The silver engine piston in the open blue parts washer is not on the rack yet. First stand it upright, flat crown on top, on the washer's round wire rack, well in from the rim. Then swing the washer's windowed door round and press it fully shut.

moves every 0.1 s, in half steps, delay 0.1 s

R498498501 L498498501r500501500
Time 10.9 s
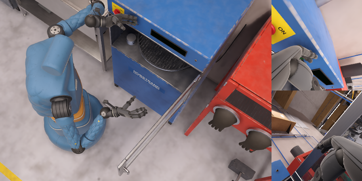C568 R522906391581483556547460421096t517487622i529606624m506607625r482607621e427969340 L506850492583486446445465424096t517513622i529394624m506393625r482393621e454897555

L495498497497504497500t500499500i500501500r500504500e494506508
L492496494492512494500t500491502i500505501m500503500e483506520
L490498488487518492500t500498501i500502501e481518525
L486500483482524489500t500499501i500501501m500503500e482534522
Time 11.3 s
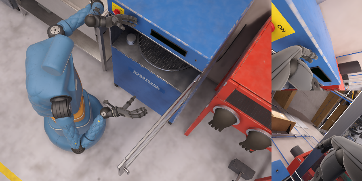C568 R522906391581483556547461421096t517487622i529606624m506607625r482607621e427969340 L506850491579481442440464429096t517508623i529397624m506395625r482397621e453898557

L483502480481528487500m500502500e484546516
L483502478481528485500
L482502476478528484500
L479502473478528484500e492564496
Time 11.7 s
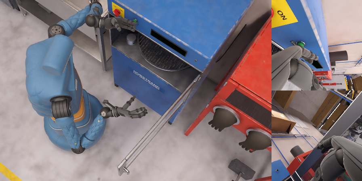C568 R522906391581483556547461421096t517487622i529606624m506607625r482607621e427969340 L502850486564465431423461449095t517509623i529399625m506397625r482397621e449907560

L479502473479528486500e498570486
L479500473479528486500
R497498499 L480498475476526484500
L480496477476526484500
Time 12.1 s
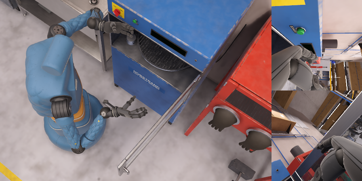C568 R522906391581483556547461421096t517487622i529606624m506607625r482607621e427969340 L498850480544447428411464473094t517509623i529399625m506397625r482397621e448920558

L482494476476528484500
L486490475476528484500
L488486474476526484500e506556454
L490482476478526484500e513560435
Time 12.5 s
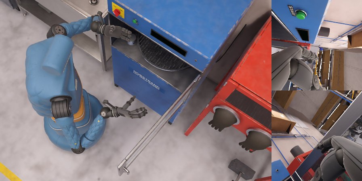C568 R522906391581483556547461421096t517487622i529606624m506607625r482607621e427969340 L494848474522430432404472498094t517509623i529399625m506397625r482397621e448933552

L495478478479526486500e517558421
L499474477477526486500e518548417
L499472477476526484500e515536422
L502472479477528486500e514520439
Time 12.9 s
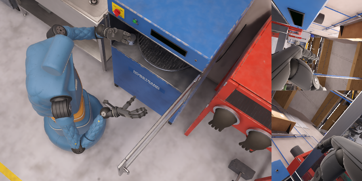C568 R522906391581483556547461421096t517487622i529606624m506607625r482607621e427969340 L493843470501418443403485521094t517509623i529399625m506397625r482397621e452944536

L502470479475528487500e514504458
L504472478475526487500e516492470
L504474480477526486500e516488476
L505476484477526488500e516486478
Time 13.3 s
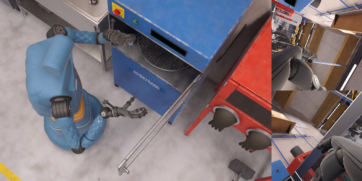C568 R522906391581483556547461421096t517487622i529606624m506607625r482607621e427969340 L493837465481410461409500542094t517509623i529399625m506397625r482397621e455946526

L504480486476526489500
L502486487474526489500
L503494491474526489500
L505498496474526489500
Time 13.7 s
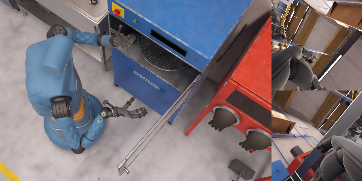C568 R522906391581483556547461421096t517487622i529606624m506607625r482607621e427969340 L494833463468407484420518558094t517509623i529399625m506397625r482397621e459943521

L505508503472524492500e512482498
L502516508472524492500
L502526514472524492500
L500532519472524490500
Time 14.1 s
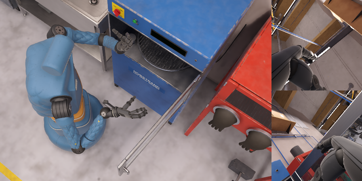C568 R522906391581483556547461421096t517487622i529606624m506607625r482607621e427969340 L496836464461409510434536566094t517509623i529399625m506397625r482397621e461939520

L501540523472524490500e500498500
L500546527470524491500e499502498
L498552534470522491500
L496558535470522491500
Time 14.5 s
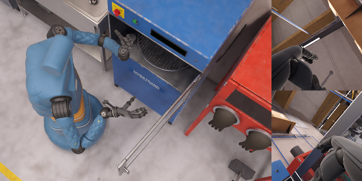C568 R522906391581483556547461421096t517487622i529606624m506607625r482607621e427969340 L496846471459417537449554567094t517509623i529399625m506397625r482397621e461940519

L494560535470522491500
L495560537470522491500
L496560539471522488500
L496562539471522488500
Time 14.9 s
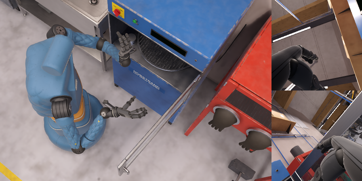C568 R522906391581483556547461421096t517487622i529606624m506607625r482607621e427969340 L496861479462430561464572560094t517509623i529399625m506397625r482397621e458946515

L495562537469520489500
L495560537467520487500
L497556537469520487500
L499556536469518487500
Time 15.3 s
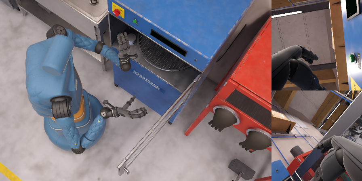C568 R522906391581483556547461421096t517487622i529606624m506607625r482607621e427969340 L496875488468450580480587546094t517509623i529399625m506397625r482397621e455951511

L501556535467516487500
L501556535467516487500e498502486
L500554534466516485500e502498493
L501554535466514485500e501498491
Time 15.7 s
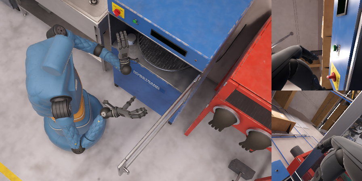C568 R522906391581483556547461421096t517487622i529606624m506607625r482607621e427969340 L497889496476474593494596526094t517509623i529399625m506397625r482397621e453953507

L504554532467514487500e503496495
L503554530466514485500e504494499
L503554530466512485500e495506485
L505552530466512485500e482522464
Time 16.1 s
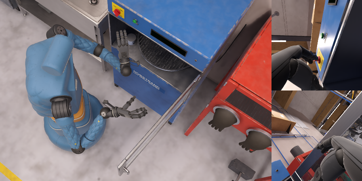C568 R522906391581483556547461421096t517487622i529606624m506607625r482607621e427969340 L498903503485500599506600501094t517509623i529399625m506397625r482397621e454953506

L505552530466512485500e475528453
L505552530466510485500e473524454
L506552532465508484500e477518459
L506552532465510484500e479516467
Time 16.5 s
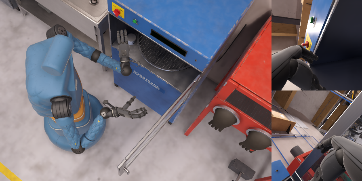C568 R522906391581483556547461421096t517487622i529606624m506607625r482607621e427969340 L500914508493523597514596478094t517509623i529399625m506397625r482397621e449958498

L506550532465510484500e481514472
L506548532465508484500e485510478
L506548532467506483500e489508485
L508550531467506483500e489506491
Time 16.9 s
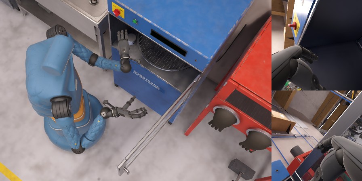C568 R522906391581483556547461421096t517487622i529606624m506607625r482607621e427969340 L502927515504548588524585452094t517509623i529399625m506397625r482397621e444961492

L508550531465504484500
L508548533465504484500
L506548534465504484500e494508506
L506548534465504484500e496508514
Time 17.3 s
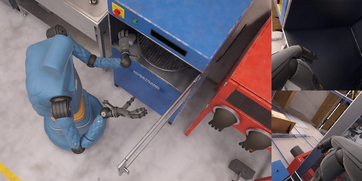C568 R522906391581483556547461421096t517487622i529606624m506607625r482607621e427969340 L505940522515570570532563430094t517509623i529399625m506397625r482397621e442963490

L509548535465502484500e495508516
L509548535465502484500e495508518
L506544534467502483500e495508523
L506540532470502484500e493508525
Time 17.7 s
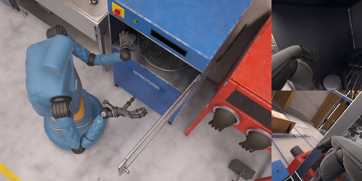C568 R522906391581483556547461421096t517487622i529606624m506607625r482607621e427969340 L508952529526583549537539416094t517509623i529399625m506397625r482397621e440965494

L505532528475502487500e495506523
L503524522481500491500e495504518
L500514513488500495500e499502511
L498504507
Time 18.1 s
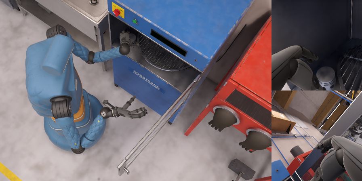C568 R522906391581483556547461421096t517487622i529606624m506607625r482607621e427969340 L510959533534588534539520410094t517509623i529399625m506397625r482397621e439966498

hold
hold
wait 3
L498496501
hold
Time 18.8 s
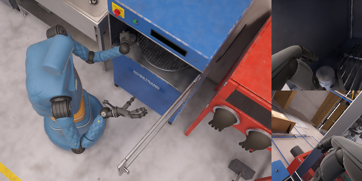C568 R522906391581483556547461421096t517487622i529606624m506607625r482607621e427969340 L510960534534588534539519410094t517509623i529399625m506397625r482397621e438967499

hold
L497498505
L497508518499500498500e496502522
L499520532e492506540
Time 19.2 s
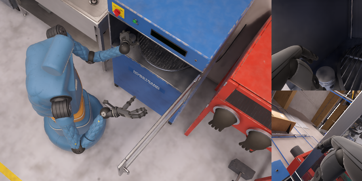C568 R522906391581483556547461421096t517487622i529606624m506607625r482607621e427969340 L510960534534588534539519410094t517509623i529399625m506397625r482397621e439967499

L501532542e489508545
L502542546e484510535
L502550541e481512521
L502556533
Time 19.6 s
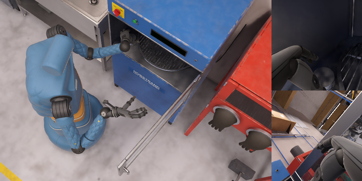C568 R522906391581483556547461421096t517487622i529606624m506607625r482607621e427969340 L511968543535588533539519410094t517509623i529399625m506397625r482397621e436969508

L503552524
L503544516e488506514
L500534508e492504515
L499522504e496502508
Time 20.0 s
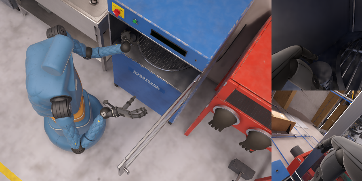C568 R522906391581483556547461421096t517487622i529606624m506607625r482607621e427969340 L512978547534588533539519410094t517509623i529399625m506397625r482397621e432971510

L501510502
hold
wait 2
Lt500495501i500504500m500506500r501506500
Lt500489501i499509500m500511500r501511500
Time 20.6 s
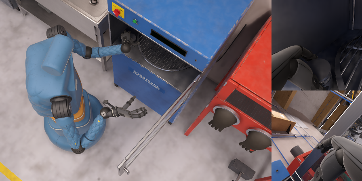C568 R522906391581483556547461421096t517487622i529606624m506607625r482607621e427969340 L512982548535588533539519410094t517509623i529399625m506397625r482397621e431971511

Li500501500m500512500r501512500
Lt500503500i501495499m500512500r501512500
Lm500512500r501512500
Lt500502501i500504501m500499500r500499500
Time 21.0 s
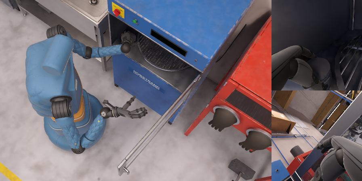C568 R522906391581483556547461421096t517487622i529606624m506607625r482607621e427969340 L512982548535588533539519410081t516503623i528401625m506409625r483409621e431971511

Lt500487503i499510502m500500499
Lt501472503i499518502m500504499r500496500
Lt501471501i499517500m500508499
Lt501477500i499514500
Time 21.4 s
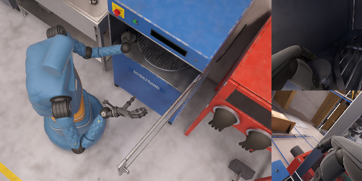C568 R522906391581483556547461421096t517487622i529606624m506607625r482607621e427969340 L512982548535588533539519410071t517498626i528406626m506413624r484410621e431971511

Lt501478499m500509499r500502500
Lt501476499m500510499r500503500
hold
Li500510500
hold
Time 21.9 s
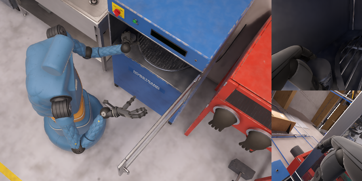C568 R522906391581483556547461421096t517487622i529606624m506607625r482607621e427969340 L512982548535588533539519410067t516496625i527411626m506414624r484414621e431971511

L497486499500502500500
L501466496500504500500
L513444496502508499500t502476498i500509500m500511499r500501500
L534428494500512500500
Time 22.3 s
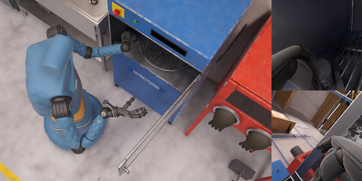C568 R522906391581483556547461421096t517487622i529606624m506607625r482607621e427969340 L513977547535588532537519409066t515495625i527412626m506414624r484414621e432971511

L556430493500514500500
L582448493500516500500t503475498i500510500r500502500
L597470497500520500500t503474498m500512498
L604486499499522498500
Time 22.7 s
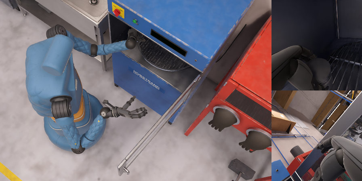C568 R522906391581483556547461421096t517487622i529606624m506607625r482607621e427969340 L528965546538588528527519405066t515496625i527413625m506414624r484416621e443963511

L608496502499522498500e559438507
L608498504499522498500e559428507
L600502504499522498500e554426504
L587510502499522498500
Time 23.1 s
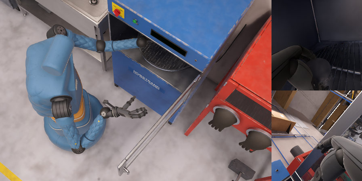C568 R522906391581483556547461421096t517487622i529606624m506607625r482607621e427969340 L552965546542588522511519402065t516496625i527413625m506414624r484416621e456950512

L564520503501518497500
L534526502499514496500
L513526502499508496500
R496496501
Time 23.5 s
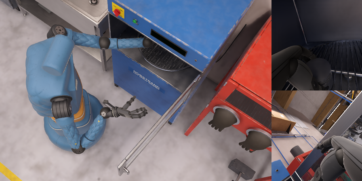C568 R522906391581483556547461421096t517487622i529606624m506607625r482607621e427969339 L564971546545588516499518402065t516496625i527413625m506414624r484416621e463938512

hold
L496496499500500500500
Lt504474498i500510500
hold
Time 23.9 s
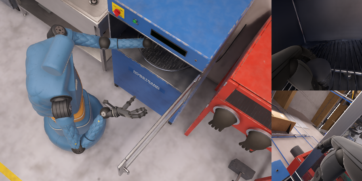C568 R522906391581483556547461421096t517487622i529606624m506607625r482607621e427969339 L565972546545588516499519402065t516496625i527413625m506414624r484416621e463938512

hold
hold
L494494500
hold
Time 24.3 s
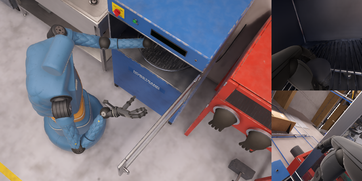C568 R522906391581483556547461421096t517487622i529606624m506607625r482607621e427969339 L565972546545588516499519402065t517496625i527413625m506415624r484416621e463938512

hold
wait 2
L496500501
L496506501
L496508499
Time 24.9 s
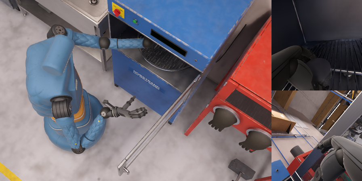C568 R522906391581483556547461421096t517487622i529606624m506607625r482607621e427969339 L564972546545588516499519402065t517496625i527413625m506415624r484416621e463939512

L496506499
L496506499
L496508501
L496510499
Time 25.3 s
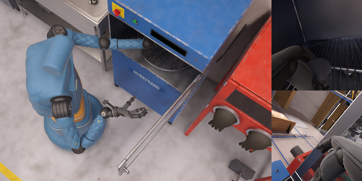C568 R522906391581483556547461421096t517487622i529606624m506607625r482607621e427969340 L564975546545588516499519402065t517496625i527413625m506415624r484416621e463939512

L496496501
Lt500474498i500511500
hold
L496496499
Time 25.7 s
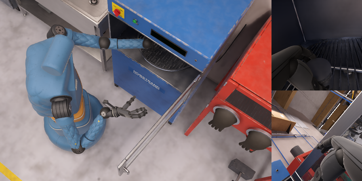C568 R522906391581483556547461421096t517487622i529606624m506607625r482607621e427969340 L564975547545588516499518402066t518496624i527413625m506415624r484416621e463938512

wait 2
Lt501476499i500509500m499511499
L496498499t500489500i500504500m500505499
Lt500501500i500499500m500499500
Lt500501500r500499500
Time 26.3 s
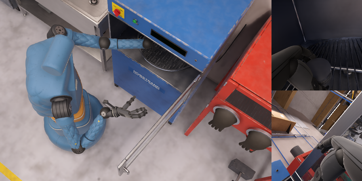C568 R522906391581483556547461421096t517487622i529606624m506607625r482607621e427969340 L564975546545588516499519402067t517496624i527412625m506414624r484416621e463938512

Lt500501500i500499500m500499500r500498500
Lt500501500i500498500m500498500r500497500
Lt500503500i500496500m500496500r500495500
Lt500510499i501488500m500485500r499487500
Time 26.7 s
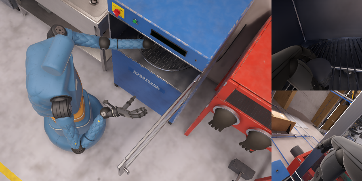C568 R522906391581483556547461421096t517487622i529606624m506607625r482607621e427969340 L564975546545588516499519402072t517499624i528409625m506412624r484414621e463939512

Lt500511499i501489500r499488500
Lt500507499i501494499m500491500r499490500
Lt500501500r499494500
hold
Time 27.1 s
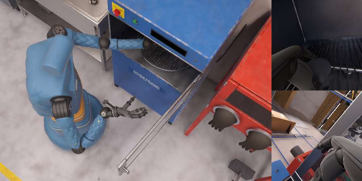C568 R522906391581483556547461421096t517487622i529606624m506607625r482607621e427969340 L564975546545588516499519402094t517509623i529398625m506398624r483402621e463939512

Li500497499
Li500495498
hold
Rt500501500i500499500m500499500r500499500 Li501495498
R501484497499498503500t500504501i500496501m500495500r500495500 L487482498i501494497
R510468491495498504500i500496501 L475460495502500499500i501494497
R515454487494496506500t500508501i499492501m500495500r500495500 L457446484i500498499
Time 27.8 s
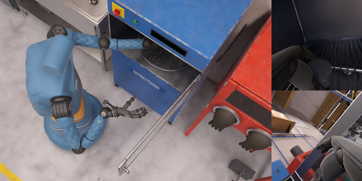C568 R522905391581484557547461421096t517489622i529604624m506605625r482605621e428968338 L564973546545588516499519402093t517508623i528400625m506398624r482398621e462940512

R518446484492494509500t500509501m500495500r500495500e554436445 L442446470501500497500e464550507
R519436481489494512500i500495500m500495500r500495500 L429458455499504498500i500499500e457554524
R522428476488494516500t500505500i500496500m500495500r500495500 L419474444499508498500e450556526
R522424470489494518500t500505500i500496500m500495500r500495500 L413492437497512499500e443560514
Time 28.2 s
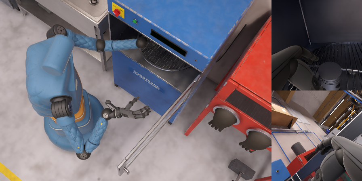C568 R527894387579492561553459426082t517498624i528596625m506599625r483598621e439955327 L552963540547587516498520402092t517508623i528401626m506398624r482398621e454951515

R522426464489494518500t500505500i500496500m500495500r500495500 L411504436495516497500e436560503
R522432455488494523500t500505500i500496500m500495500r500495500 L409512438493518498500
R520438450489496524500t500505500i500496500m500495500r500495500 L408518441494522500500
R520450443491498526500t500505500i500496500m500495500r500495500 L409524445492524500500
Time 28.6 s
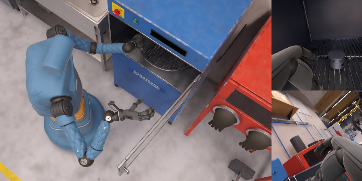C568 R533880380576509564562462432071t517504624i528591625m506593625r483592621e445931314 L533963526550586509487517402093t517508623i529399625m506398624r482398621e440965517

R522462436494496527500t500504500i500496500m500495500r500495500 L410526447490524501500e420544506
R521472428496496526500t500504500i500496500m500495500r500495500 L409526449490524501500e419538511
R518480423498498526500t500504500i500496500m500495500r500495500 L407528452489526504500e415532510
R513490422498498528500t500504500i500496500m500495500r500495500 L408534455487528506500e413526511
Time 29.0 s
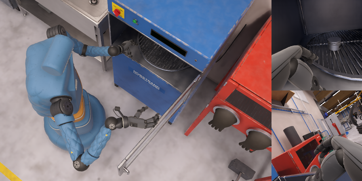C568 R538872365571527565571472435060t517509624i527586625m506586625r484586621e441912306 L514968513551586494470511405093t517508623i529399625m506398624r482398621e422975518

R509498422500498527500t500504500i500496500m500495500r500495500 L411540457485528507500e410520514
R505508423502496527500t499504500i500495500m500495500r500495500 L414550460482526510500e408514514
R501512422502496527500t499504500i500495500m500495500r500495500 L418556465481524512500e404510503
R499518423501494525500t500504500i500495500m500495500r500495500 L420562473481522514500e402504501
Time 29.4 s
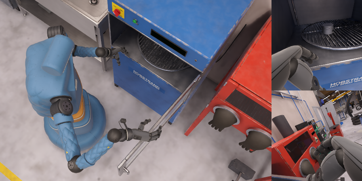C568 R540872348562541567576487437050t517514624i527581625m506580625r484580621e436904304 L494978502543587475451499413093t517508623i529399625m506398624r482398621e401980521

R499524425503492524500t500504500i500495500m500495500r500495500 L422568478481518514500e405496511
R498528427505492522500t500504500i500495500m500495500r500495500 L422572485481514514500e407488519
R497534430505492522500t500504500i499494500m500495500r500495500 L420572492481510514500e408480521
R495540437507492521500t500504500i499494500m500495500r500495500 L416566501484504516500e410472520
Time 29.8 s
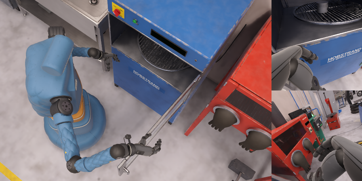C568 R540878331550549571581503441039t517518624i526575625m506574625r485573621e435903303 L477993497529586458440482422093t517508623i529399625m506398624r482398621e379979523

R492544448507490523500t500504500i499494500m500495500r500495500 L413562511488500514500e412466519
R485544465507488523500t500504500i499494500m500495500r500495500 L411558517490496514500e411460517
R479540486509484520500t500504500i499494500m500495500r500495500 L409554524493492513500e413454517
R473530500505486517500t500505500i499494500m500495500r500495500 L411546530497490511500
